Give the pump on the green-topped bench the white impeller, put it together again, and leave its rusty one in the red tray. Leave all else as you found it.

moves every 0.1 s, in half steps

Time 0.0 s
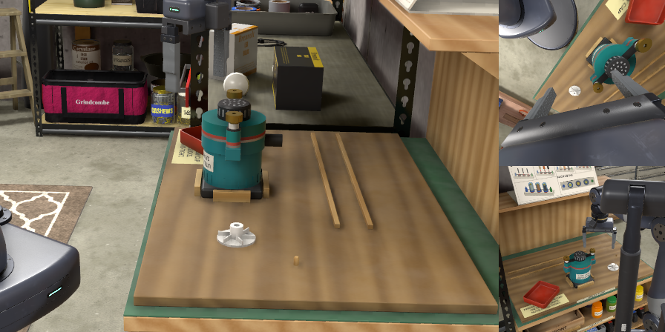C520 R483573550501600500554499584110e399516538

R499500498
R500492500500520500500
R504480498498550501500
R511478499498576501500
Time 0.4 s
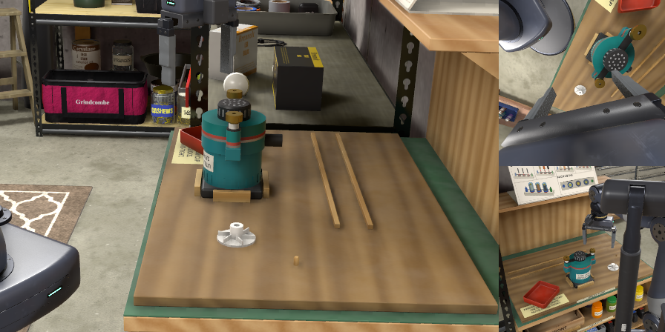C520 R484571550500600500573500568110e400516538

R520486498500592500460
R530494497500600500460
R538500495500602500460
R541506496499602498460
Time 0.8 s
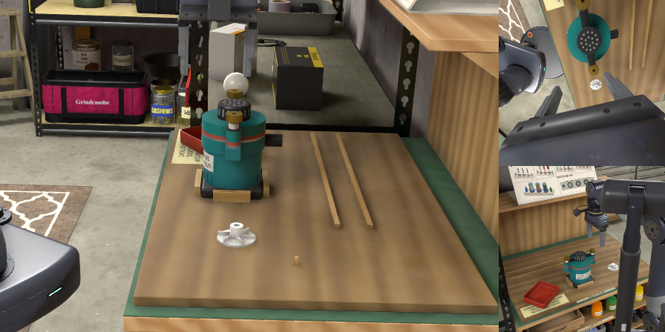C520 R491570550500600500600500499079e407517539

R537512496499602498460
R528520496499604498464
R517526498500604500500
R509526500500604500500
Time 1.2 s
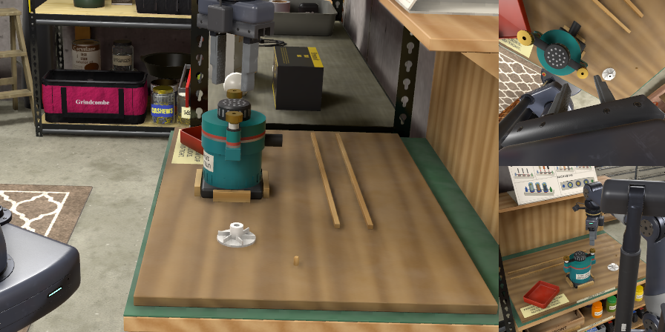C520 R497575550499600500570501429043e413519539

R504522500499604498500
R499512498499576498500
R497504499499534498500
hold
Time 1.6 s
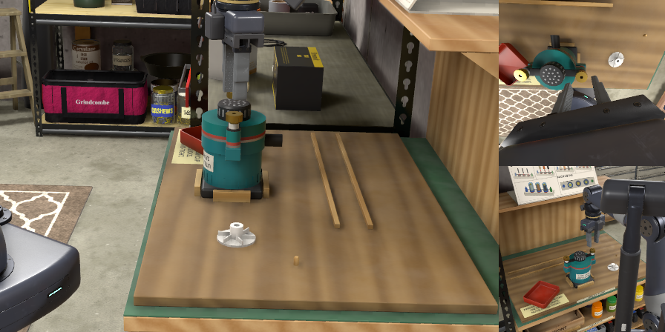C520 R498578550500600500533500405038e414519539

hold
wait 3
R498498496
hold
R496498497
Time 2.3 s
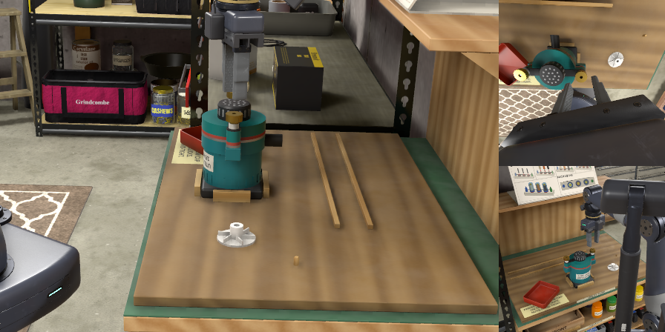C520 R498577549500600500533500406038e414519539

hold
hold
R500516500
R500532500
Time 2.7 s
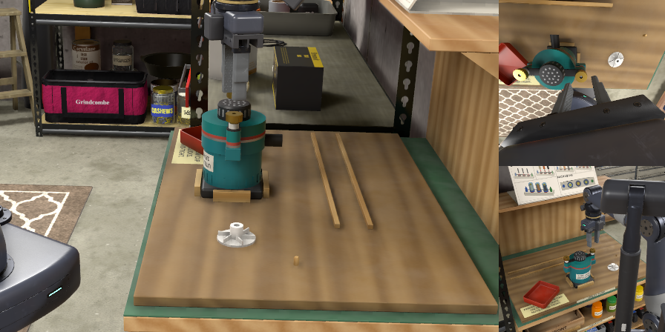C520 R497579549500600500533500406038e414519539

R500536500
R500530500
R497524499
R497518499
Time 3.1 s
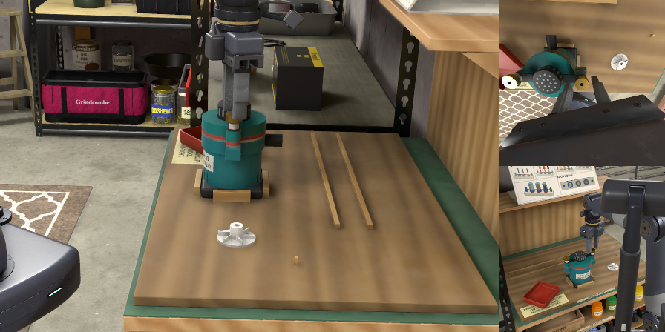C520 R498586550500600500533500406038e414519540

R499510498
hold
hold
R497498499501500502474
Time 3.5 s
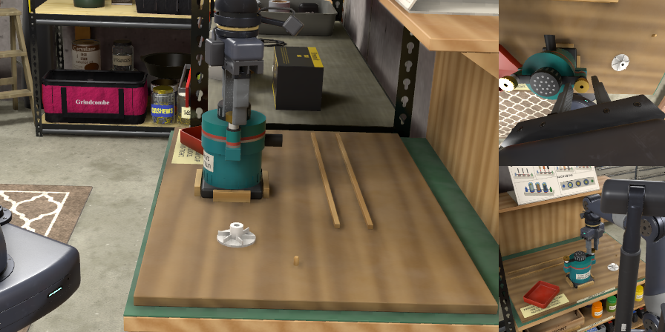C520 R498587550500600500533500406038e414519540

hold
hold
hold
hold
hold
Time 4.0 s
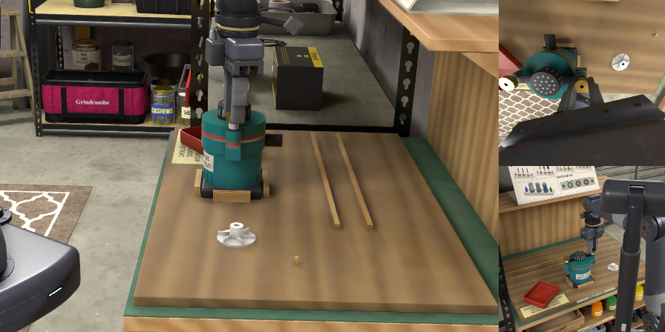C520 R498587550499600500533500406025e415519540

R499498498502454499500
R499498498502408499500
R499498498502390499500
R499498498502390499500
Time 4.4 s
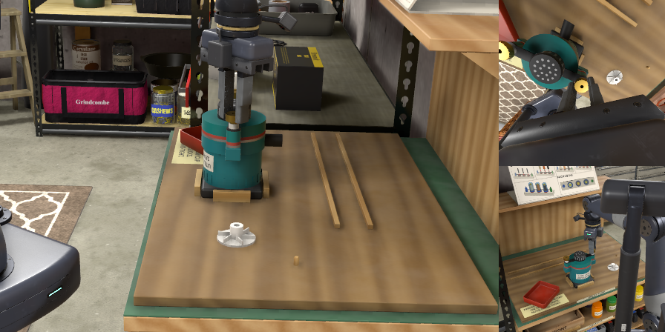C520 R498587550500600500577500436025e415519540

R499498498503388501500
R499498498503388501500
R499498498503388501500
R499498498501390502500
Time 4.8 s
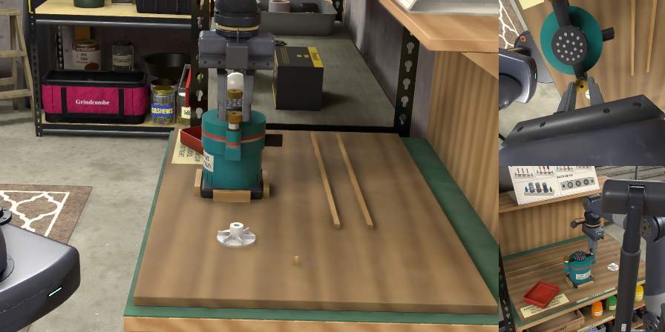C520 R498587550500600500599500514025e415519539

R499498498500390500500
R499498498500388500500
R499498498501388502500
R499498498501390502500
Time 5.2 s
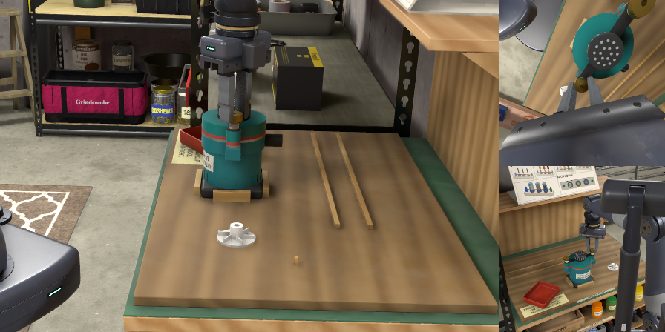C520 R498587550500600500556500583025e415519540

R499498498503390501500
R499498498502388499500
R499498498502388499500
R499498498502390499500
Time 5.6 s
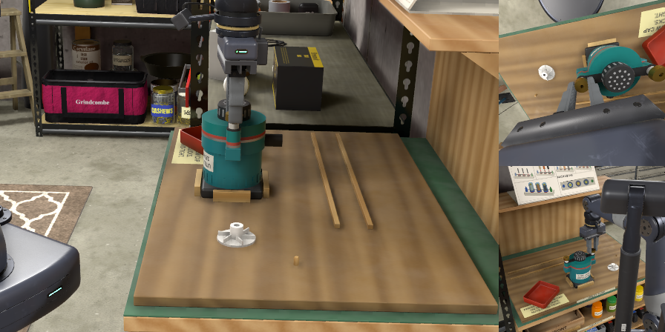C520 R498587550500600500477500597025e415519540

R499498498503390501500
R499498498501390502500
R499498498501390502500
R499498498503388501500
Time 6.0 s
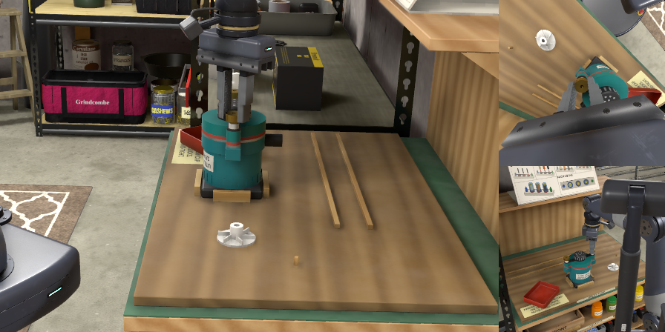C520 R498587550500600500418500557025e415519540

R499498498503388501500
R499498498501390502500
R499498498501390502500
R499498498501388502500
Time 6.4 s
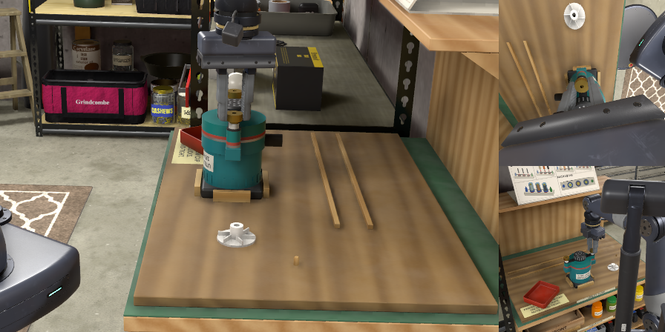C520 R498587550500600500405500467025e415519540

R499498498501390502500
R499498498500390500500
R499498498502390499500
R499498498503396501510
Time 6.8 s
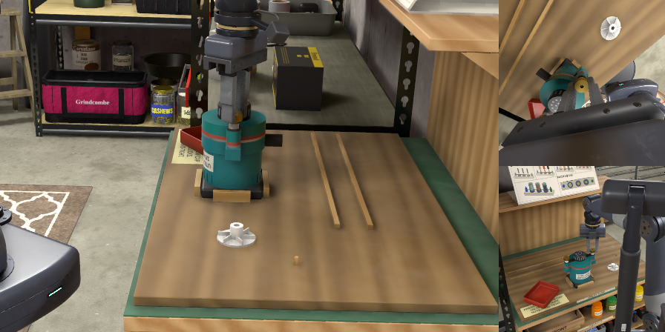C520 R498587550500600500460500408025e415519540

R499498498500436500500
R499498498500476500500
R497498499
hold
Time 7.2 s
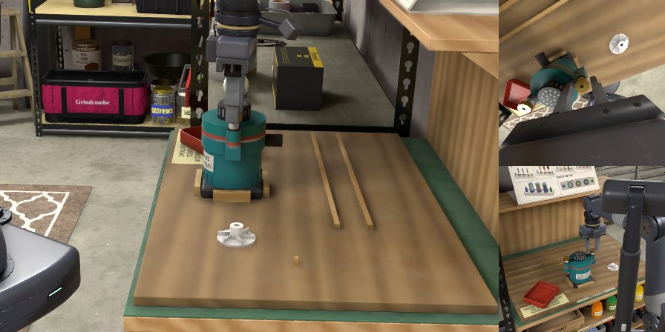C520 R498587550500600500488500401035e415519540

hold
R497498499500548500500
R497500499499592498500
R497500499499608498500
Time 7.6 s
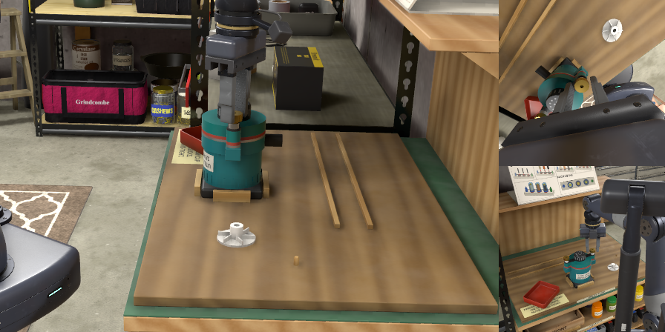C520 R498587550500600500447500415035e415519540

R497498499500610500500
R499498498500610500500
R499500498499610498500
R499500498497610499500
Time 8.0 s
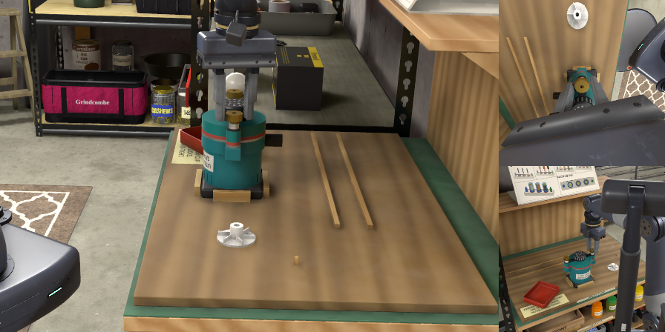C520 R498587550500600500404500472035e414519539

R497498499498610501500
R497498499500612500500
R499498498499610498500
R499500498500610500500
